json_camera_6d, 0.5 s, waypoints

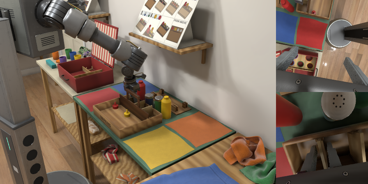R -23 44 1695, 15 85 50, 55 35 -76, 24. L -346 -370 1619, 12 95 30, -84 26 -47, 110. Base. Camera 842, -3 -90 -44
{"right": {"position": [-0.023, 0.044, 1.695], "rotation": [0.820, -0.392, 0.417, 0.552, 0.351, -0.756], "gripper": 0.024}, "left": {"position": [-0.346, -0.370, 1.619], "rotation": [0.523, 0.193, -0.830, -0.843, 0.258, -0.472], "gripper": 0.110}, "base": [0.000, 0.000, 0.000]}

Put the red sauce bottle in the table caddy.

{"right": {"position": [-0.022, 0.021, 1.685], "rotation": [0.819, -0.395, 0.416, 0.552, 0.344, -0.759], "gripper": 0.030}, "left": {"position": [-0.346, -0.370, 1.619], "rotation": [0.523, 0.194, -0.830, -0.843, 0.259, -0.471], "gripper": 0.110}, "base": [0.000, 0.000, 0.000]}
